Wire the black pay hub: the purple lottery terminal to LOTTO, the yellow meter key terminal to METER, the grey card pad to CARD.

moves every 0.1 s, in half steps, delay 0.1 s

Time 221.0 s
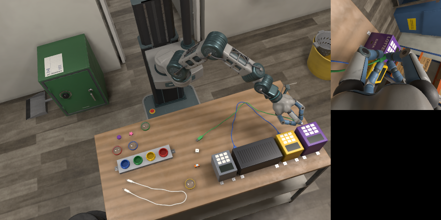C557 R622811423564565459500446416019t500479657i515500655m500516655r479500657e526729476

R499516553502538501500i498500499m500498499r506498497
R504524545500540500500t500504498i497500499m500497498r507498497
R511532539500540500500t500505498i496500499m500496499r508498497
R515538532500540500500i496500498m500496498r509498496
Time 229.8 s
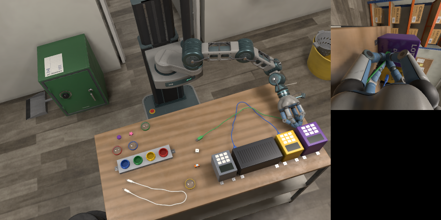C557 R631839430527530409438432459002t500490656i510500656m500511656r489500656e568779508

R499500502m500472481
R501500503
Rt500518489i473500481m500473481r527500481
R501500503t500515491i477500484m500477484r524500484
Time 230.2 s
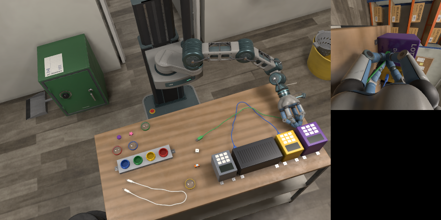C557 R631839430526530408438433460002t500490656i510500656m500511656r489500656e568780509

Rt500511494i483500489m500483490r517500490
Rm500482489r518500489
R501500503t500509495i486500491m500486491r515500491
R502498501t500496499i500500497m500500497r501500497
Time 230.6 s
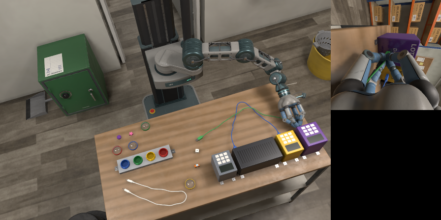C557 R631839430525530408438432461002t500490656i510500656m500511656r489500656e568780509

R501496498t500483501i517500501m500517501r484500501
R500494500t500481502i523500503m500523503r478500502
Rt500483502i521500503m500520503r479500502
R496496500i511500501r489500501
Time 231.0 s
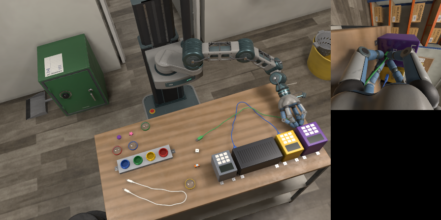C557 R632839431526531408438433460028t500476657i522500656m500523656r477500657e568779510

R494494510i504500500m500504500r497500500
R492486527m500501500
R489468539
R485442537500502500500
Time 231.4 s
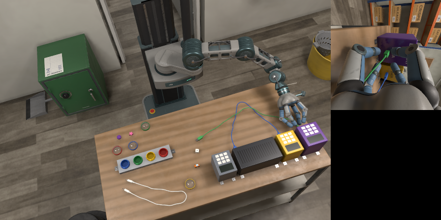C557 R631837433526531408438433460047t500467658i533500657m500533658r467500657e568776511

R470426533503510499500
R445426532506520500500
R421434531507528503500
R406446527507532503500
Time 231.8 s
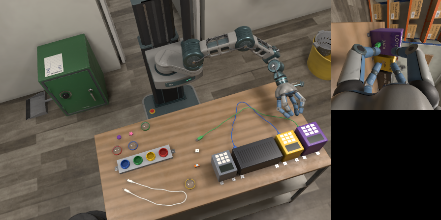C557 R624824441520532408435434462047t500467658i533500657m500533658r467500657e566762516

R397460522510536502500
R391472515511538500500
R388482508511540500500
R388490501509542499500
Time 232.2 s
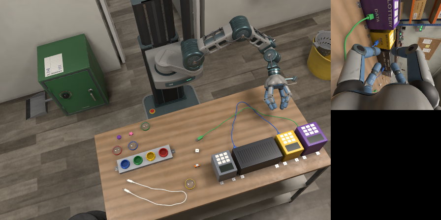C557 R603815446499539408428435474047t500467658i533500657m500533658r467500657e560749519

R389496498509542499500
R391500494511540498500
R390506491511540498500
R389510487510542497500
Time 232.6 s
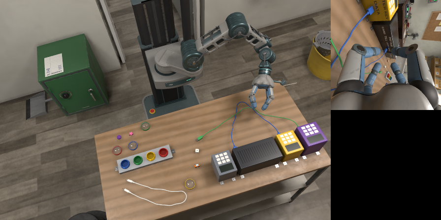C557 R579814446475545414423437490047t500467658i533500657m500533658r467500657e555742516

R392518486510542497500e473484455
R391522483510540495500
R390528480510540495500
R392534479508538495500
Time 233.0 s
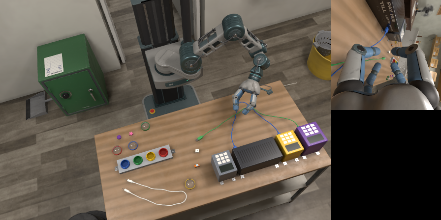C557 R556817443454551428421440508047t500467658i533500657m500533658r467500657e549737507

R397538477507534494500
R404538476507530494500
R420534479506524496500
R437530484505518498500
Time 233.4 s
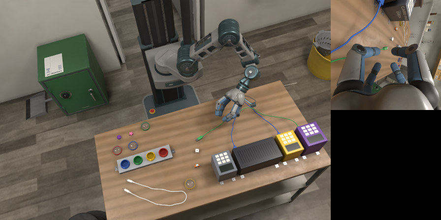C557 R534825439440557443422442525047t500467658i533500657m500533658r467500657e544735496

R459520490503512497500
R481510495
R496502499
hold
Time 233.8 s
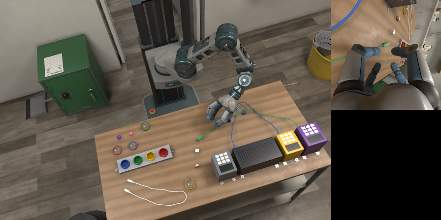C557 R525829437436559451424443530047t500467658i533500657m500533658r467500657e541734490

hold
R481506484500502500500t500505500i495500500m500495500r505500500
R460514465500504500500
R442522450500506500500t500503499i496500499m500495499r504500499
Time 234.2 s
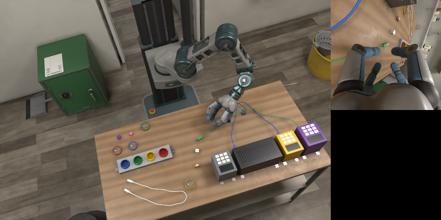C557 R524830436436559451424443531045t500468658i532500657m500532658r468500657e541735489

R439528448500506500500t500511495i483500493m500483493r517500493
R445530455t500501500i499500500m500499500r501500500
R454532463500502500500
R469530475
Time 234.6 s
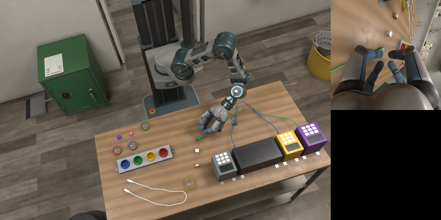C557 R512835426434559453425442534025t500477655i521500654m500520654r479500654e538737479

R481530484t500498501
R488526491
R493522495
Rm500501500
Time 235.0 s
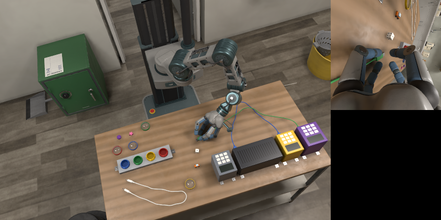C557 R507842422433559454426442534035t500472657i527500657m500527657r473500657e538742473

R500504500
hold
hold
R500506500t500504500i496500500m500495500r504500500
R500510500
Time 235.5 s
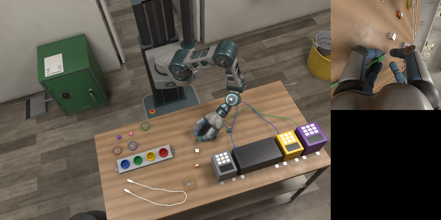C557 R506843421434559454425443534036t500473657i527500657m500528657r473500657e538743473

R500510500t500504500i496500500
R500508500t500498501i496500500m500495500r498500501
Ri496500500
Rt500500501i498500499m500498499r500500501
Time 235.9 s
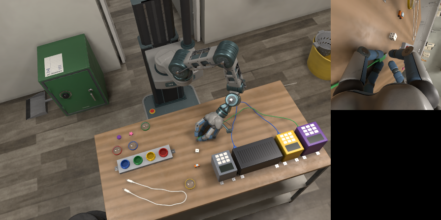C557 R506844422434559454425443534025t500478657i523500657m500522657r478500656e539744473

Rt500503499i495500497m500495497r505500498
R499506497500500500500t500505498i492500496m500492496r508500497
R498496499
R500482500
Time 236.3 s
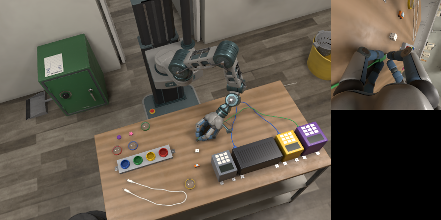C557 R507844421434559454425443534016t500480656i516500654m500515654r479500656e539744473

R502458501t500503499i501500500m500500499r506500498
R505444504t500501500i504500502m500504502r503500499
R505458504i505500502m500506502r502500499
Rm500504502
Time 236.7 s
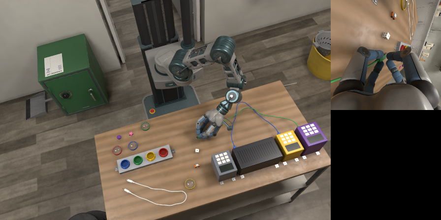C557 R507836422434559453425443534017t500479657i516500654m500515654r479500656e536738475

R500498500r502500499
Rt500501499
hold
R512496507500492500500
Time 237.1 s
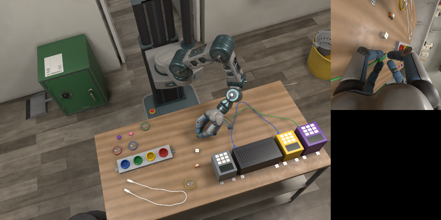C557 R507835422434559454425443534021t500478657i518500655m500518655r478500656e535737475

R534486518500478500500
R550478526500468500500
R554478527500464500500
R552482520502462501500
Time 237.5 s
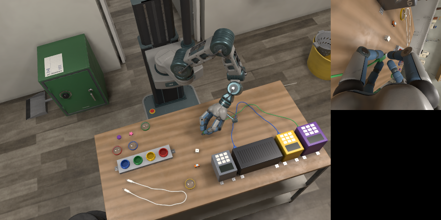C557 R515832426442559443421443521021t500478657i518500655m500518656r478500656e535734482

R550484515503460499500
R549486511501460498500
R549488506500462500500
R551490503500462500500
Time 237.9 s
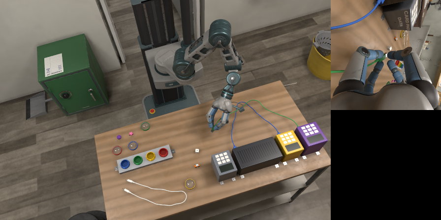C557 R526828428461559430418443498021t500478657i518500655m500518656r478500656e533729491

R549492500502460501500
R547492495502460501500e474490507
R549494491500462500500e466492500
R547496488501462498500t500503499i499500500m500499500r504500499e462498492
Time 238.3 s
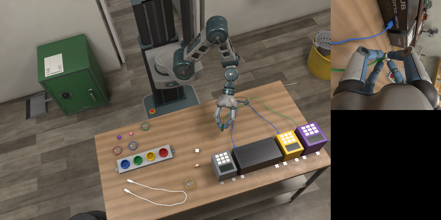C557 R537827428482560422422443474021t500478657i518500655m500518656r478500656e530727494

R549500485503460499500e463502484
R550504481502460501500i498500499m500498499r505500498e469504479
R550508472500460500500t500503499i498500499m500497499r506500498
R546514464501464498500t500504499i497500499r507500497
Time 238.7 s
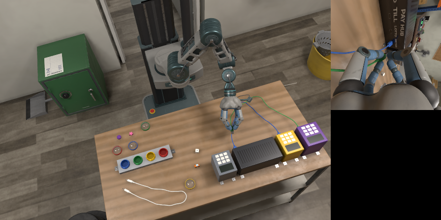C557 R548827424504560420433443453019t500479657i517500655m500517655r478500657e523727492

R542524454501468498500t500505498i497500498m500497498r508500496
R532530450500478500500i496500498m500497498r508500496
R520530454500488500500t500505498
R511522468
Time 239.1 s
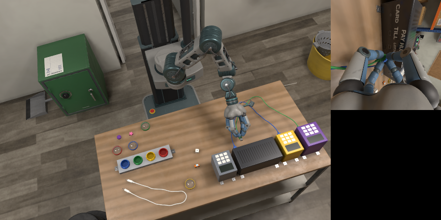C557 R557832415519560423443443441015t500479657i514500653m500513653r479500656e523730484

R502510484
R500502496i501500501m500501501r506500498
Rt500502499i505500502m500504502r503500499
Rt500501500i505500503m500505503r502500500
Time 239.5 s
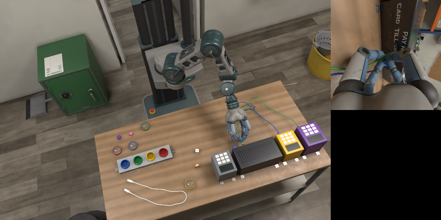C557 R558834412520561423443443440015t500479657i513500653m500513653r479500656e524733480

Rm500504502r503500499
Ri502500501
R504500495502500501500
R512504485504502500500
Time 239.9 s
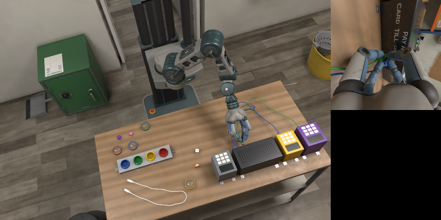C557 R558834412520561423444443440020t500478657i518500656m500518656r478500657e524733480

R514506480504502500500
R512504481
R508502484
R505500487
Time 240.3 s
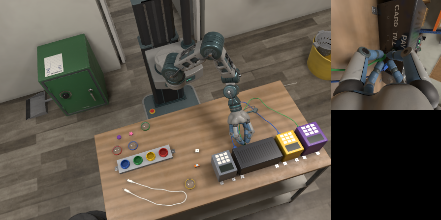C557 R560835408520562424443444440020t500478657i518500656m500518656r478500657e524733478

R502500490
R501500492
R501500492
R502500490
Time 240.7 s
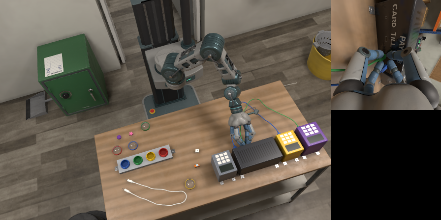C557 R561835406520562424443445439020t500478657i518500656m500518656r478500657e524734476

R501500492
R500500494t500503498i499500499m500499499r504500498
Ri498500499m500498499r505500497
Rt500504498i497500498m500497498r506500497
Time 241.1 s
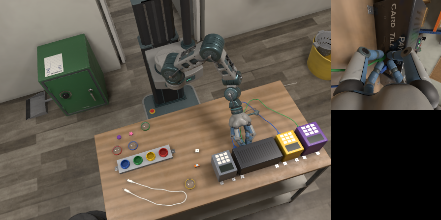C557 R561835405520562424443445439019t500479657i517500655m500517655r479500657e524734475

Ri497500499m500496499r507500497
Rm500498499r506500498
R500500500t500501499i501500500m500501500r502500499
R499502504498502499500t500499500i503500501m500504501r499500500
R496508511488500497500t500498500i504500501m500505501r498500500
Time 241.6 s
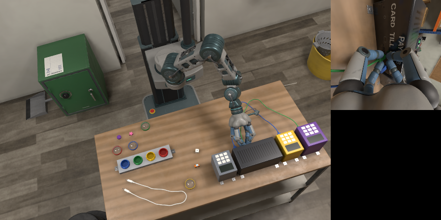C557 R561835405520562424443445440017t500478656i515500654m500515654r478500656e524734475

R495514519476500495500m500503501
R494516526469498492500t500499500
R494518526467498491500i501500500
R492518525467498491500i502500500m500502500
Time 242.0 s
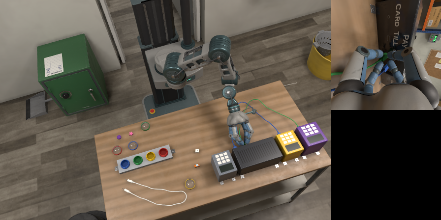C557 R560838408522548415440438449023t500477656i519500655m500519655r477500656e533742480

R495516524468498489500t500499500i504500501m500504501r499500500
R498508516479498494500t500499501i505500502m500505502r498500501
Rt500498501i504500502m500505502r497500502
R498500499498500499500i503500502
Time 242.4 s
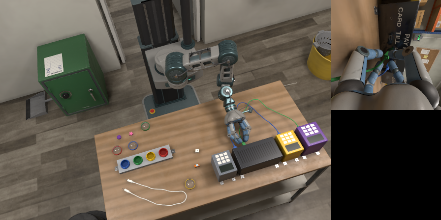C557 R559840412525532409438433459028t500476657i523500656m500522656r476500657e543760489

Ri502500501r497500501
R500500500
Ri501500500
Rt500506500i494500500m500495500r506500500
R498504499t500512500i488500500m500489500r513500500
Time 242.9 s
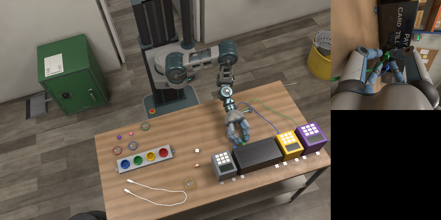C557 R559840412525531408438433460031t500475657i525500657m500525657r474500658e543760490

R496506499t500512500i488500500m500488500r513500500
R498504499t500504498i495500498m500495498r506500497
Rt500513493i481500489m500481490r520500489
Rt500521487i469500479m500469479r531500479
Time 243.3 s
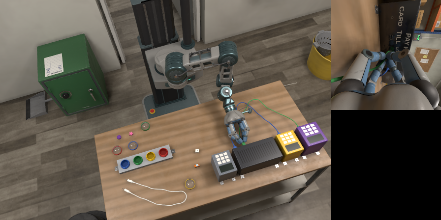C557 R559840412525531408438433460008t500486656i513500656m500514656r486500656e543761490

Rt500527482i461500469m500462469r538500469
R501500498t500523485i465500473m500468475r535500473
R502496494t500518489i474500482m500476483r529500480
R502496490t500514492i479500487m500481488r523500485
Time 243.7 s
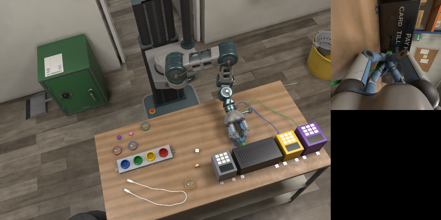C557 R559840412525531408438433460000t500490655i508500654m500507653r489500655e544761490

R502498484t500511494i484500490m500486491r518500489
R504498480t500507496i489500494m500491495r513500493
R503498475t500504499i495500498m500497499r507500497
R500500472t500502500i498500499m500499500r505500498
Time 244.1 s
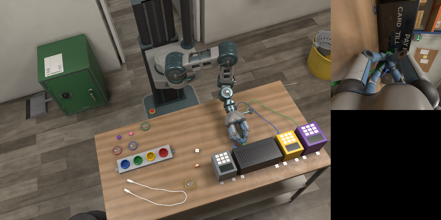C557 R560840410526531409438433460000t500489655i509500655m500508654r489500656e543760488

R501502470
R502504467t500503499i497500499m500498499
R501504464t500504498i496500499m500497499r507500497
R501504464t500505497i495500498m500495498r508500496
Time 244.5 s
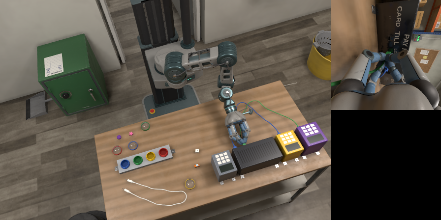C557 R560839410526531409438433459001t500489656i508500654m500508654r488500656e543760487

Ri494500498m500494498r510500496
R501504464t500506497i493500497m500493497r511500495
Rt500507496i491500496m500492496r512500494
Rt500508496m500491496r513500493
R501504470t500509496i489500495m500490495r514500493
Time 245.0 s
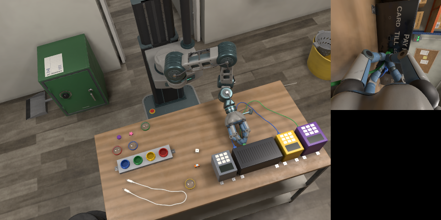C557 R560839410527531409438433459000t500489656i508500653m500508653r488500655e542760486

R500502483t500509495i488500494m500489494r515500492
R499500491t500510495i487500493m500488494r516500491
R500500500t500511494i486500492m500487492r517500490
R499500502t500512494i485500492m500486492r518500490
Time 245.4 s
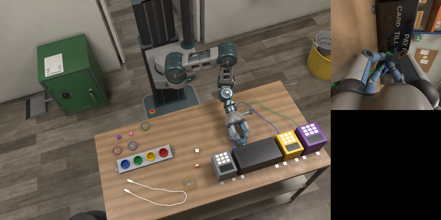C557 R560839410526531409438433459000t500489656i508500654m500508653r489500655e542760487

R497500501t500510495i487500493m500488493r516500491
R499498502t500506497i493500497m500494497r510500495
Rt500503499i498500499m500499500r505500498
hold
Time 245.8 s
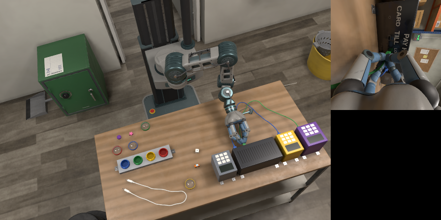C557 R559839410525531408438433460000t500489656i508500654m500508654r489500656e543760488

Ri498500499
hold
R502502501i497500499m500498499
hold
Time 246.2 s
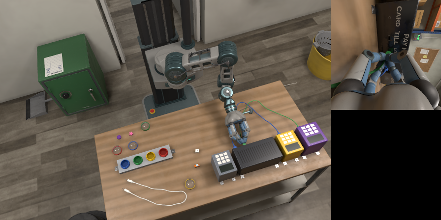C557 R560839410525531408438433460001t500488657i509500655m500509655r488500656e543760488

R500502500
hold
Rr506500497
hold
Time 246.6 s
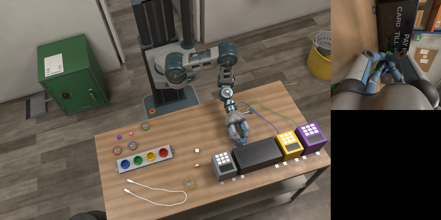C557 R560839410525531408438433460001t500488657i508500655m500509655r488500656e543760488

R499500502
Rt500498499i503500500m500503500r500500498
Rt500489500i514500502m500513502r490500500
Rt500483501i520500503m500520503r483500501
Rt500485501i518500502m500517502r483500501
R500498500r486500501
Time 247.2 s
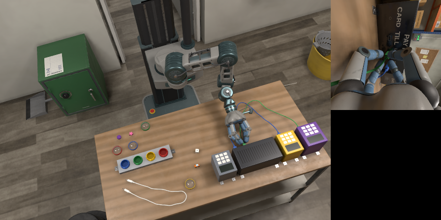C557 R560839411526531408438433460029t500475657i523500657m500523657r477500657e543760488

Rr490500501
hold
hold
R499500502r498500500
Rr499500500
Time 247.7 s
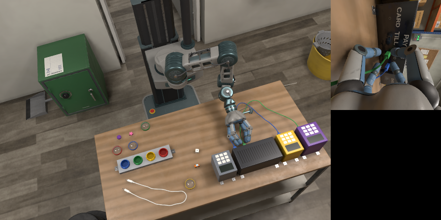C557 R560839411526531409438433460041t500470657i530500657m500530657r466500658e543760488

R499498504r501500500
R497496507
R495490519r502500500
R491478533
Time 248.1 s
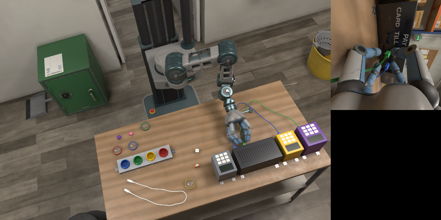C557 R559839412526531409438433460041t500470657i530500657m500530657r467500657e543759489

R488456536r502500500
R483436532500504500500r502500500
R463424522502516501500
R438422515504526501500e428408513
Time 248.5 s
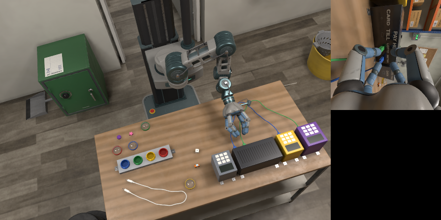C557 R556828419524532408437433461041t500470657i530500657m500530657r469500657e540751496

R418430502506534500500e405416495
R404442493508538501500e396434481
R404456482508538501500e412450472
R404466471508538501500
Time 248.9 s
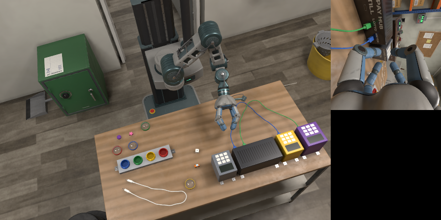C557 R538815419502536407430434473041t500470657i530500657m500530657r470500657e523734496

R406476461509540499500
R409484458509540499500
R414488456507540498500
R418490453507538498500
